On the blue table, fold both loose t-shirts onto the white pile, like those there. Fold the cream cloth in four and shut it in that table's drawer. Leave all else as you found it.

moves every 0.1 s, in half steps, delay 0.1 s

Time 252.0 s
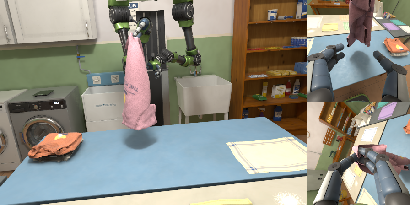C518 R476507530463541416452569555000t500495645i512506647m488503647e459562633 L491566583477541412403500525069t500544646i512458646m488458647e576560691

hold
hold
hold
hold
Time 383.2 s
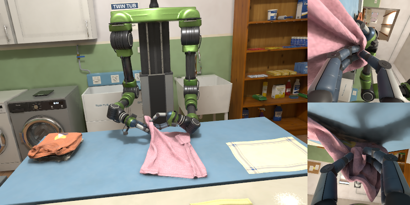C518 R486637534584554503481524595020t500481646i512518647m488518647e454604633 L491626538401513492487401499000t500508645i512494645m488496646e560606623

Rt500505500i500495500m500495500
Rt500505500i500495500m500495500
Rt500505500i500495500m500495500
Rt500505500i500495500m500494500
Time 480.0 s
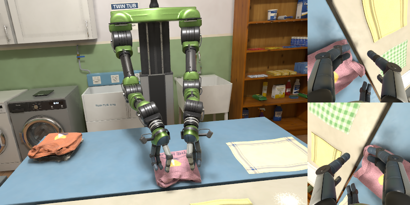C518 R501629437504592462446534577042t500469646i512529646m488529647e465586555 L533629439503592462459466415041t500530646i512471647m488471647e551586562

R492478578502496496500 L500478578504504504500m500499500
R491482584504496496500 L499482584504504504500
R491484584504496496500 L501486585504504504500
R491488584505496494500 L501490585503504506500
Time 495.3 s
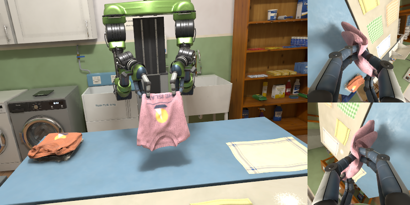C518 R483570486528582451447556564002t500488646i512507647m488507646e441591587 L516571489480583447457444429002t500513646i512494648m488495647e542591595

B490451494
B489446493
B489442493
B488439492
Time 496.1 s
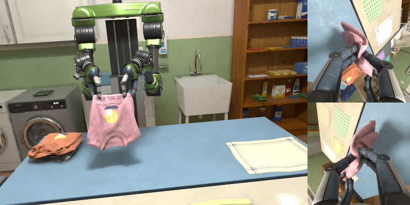C518 R423570494526582450450556566002t500488646i512507647m488507646e387591597 L456571495478583448453444431002t500513646i512494648m488495647e487591600

B487431491
B487431491
B487433492
B487436492
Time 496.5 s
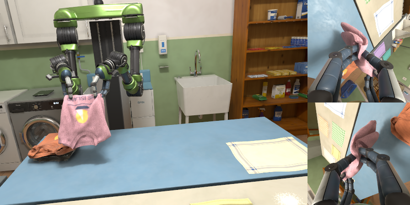C518 R389571499525582449452556567002t500488646i512507647m488507646e356591604 L422571500477583449451444432002t500513646i512494648m488495647e456591604

B488439492
B488442492
B489447493
B491452494
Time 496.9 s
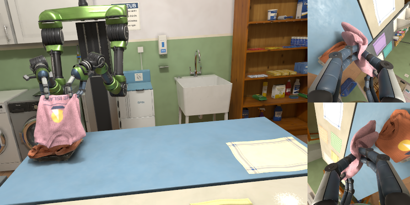C518 R360570505524582448453556568002t500488646i512507647m488507646e330591610 L393570505476583449450445434001t500513646i512494648m488495647e430591608

B492458495
B493464495
B494471496
B496477497
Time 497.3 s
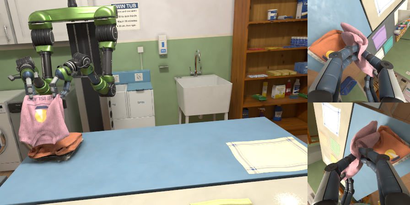C518 R342571509523582448454556569002t500488646i512507647m488507646e313591614 L375571508475583450449445434001t500513646i512494648m488495647e413591611

B497484498
B498492499
hold
hold
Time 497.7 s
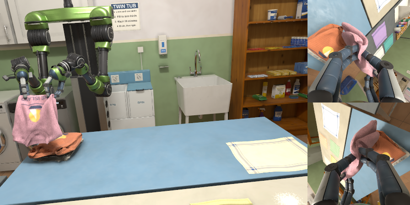C518 R337570510523582448455556569002t500488646i512507647m488507646e308591616 L370570509475583450449445435001t500513646i512494648m488495647e409591612

hold
hold
hold
hold
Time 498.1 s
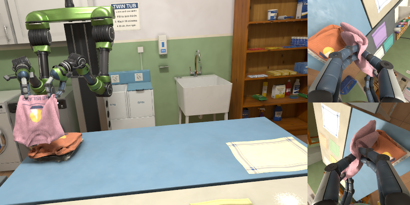C518 R338570510522582448454556569002t500488646i512507647m488507646e309591616 L371571509474583450449444435001t500513646i512494648m488495647e409591612

hold
hold
hold
hold
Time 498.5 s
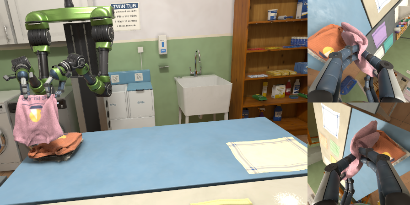C518 R338570510522582448454556569002t500488646i512507647m488507646e309591616 L371571509474583450449444435001t500513646i512494648m488495647e409591612

hold
hold
hold
hold
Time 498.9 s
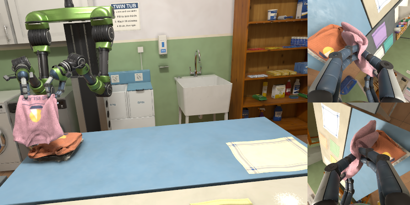C518 R338570510522582448454556569002t500488646i512507647m488507646e309591616 L371571509474583450449444435001t500513646i512494648m488495647e409591612

hold
hold
hold
hold
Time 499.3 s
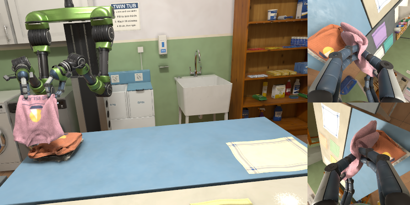C518 R338570510522582448454556569002t500488646i512507647m488507646e309591616 L371571509474583450449444435001t500513646i512494648m488495647e409591612

hold
hold
hold
hold
hold
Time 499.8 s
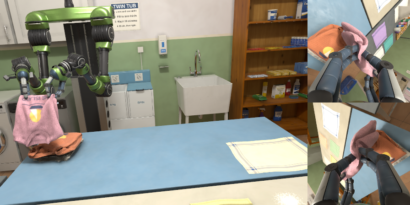C518 R338570510522582448454556569002t500488646i512507647m488507646e309591616 L371571509474583450449444435001t500513646i512494648m488495647e409591612

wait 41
R504504502 L504504500
R508512500 L508510500
R514524498 L514518498
R518534498 L516526498
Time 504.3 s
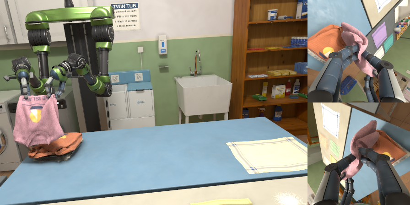C518 R338572510522582448454556569002t500488646i512507647m488507646e309592617 L371572509474583450449444435001t500513646i512494648m488495647e410592613

R518540498 L518530498
R518542500 L518534498
R514544500 L516536498
R510544502498498500500 L510540502
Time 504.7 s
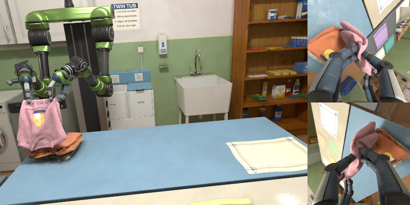C518 R341578509522582448454556569002t500488646i512507647m488507646e309592620 L374577508474583450449444434001t500513646i512494648m488495647e411593616

R506544510 L506538508
R502540518498496500500 L502538518500502500500
R501538528500496500500 L501536526
R499534532500496500500 L501534534500504502500
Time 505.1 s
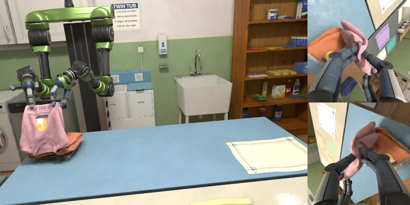C518 R342585510523582448453556568002t500488646i512507647m488507646e308594625 L375583509474583450448445435001t500513646i512494648m488495647e412594621

R499532536500496500500 L499534536
R499532536 L501534538500504500500
R499532536502498502500 L499532536
R501530536 L499532538502502498500
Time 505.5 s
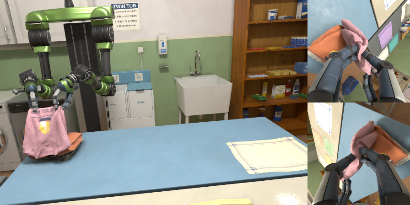C518 R342591516524582449452556567002t500488646i512507647m488507646e307595632 L375589515473583451448444436001t500513646i512494648m488495647e413595628

R501530538502498502500 L499532538502502498500
R501530538502498502500 L501530538502502498500
R499528538502498500500 L501530538502502498500
R499528540504498500500 L501530538502502498500
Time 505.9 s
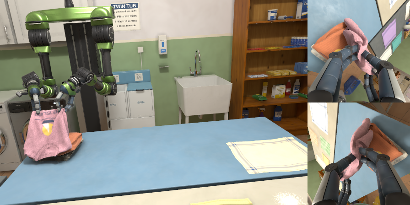C518 R342596521523583450451555568002t500488646i512507647m488507646e306595639 L375594520473583452446446435001t500513646i512494648m488494647e415595635

R499528540 L499532538504502498500
R501530538504498502500 L499532538
R501530536 L499532538
R501530534 L501534536502502500500
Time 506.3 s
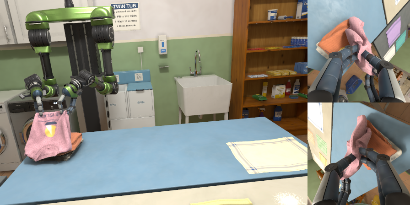C518 R342601527524584452450553568002t500488646i512507647m488507646e304595645 L375599526474585454445447435001t500513646i512494648m488494647e416595642

R501532534502500502500 L501534534502502498500
R501534534504498502500 L501536534504502498500
R501536532 L501538532
R501536530 L499538530504500498500
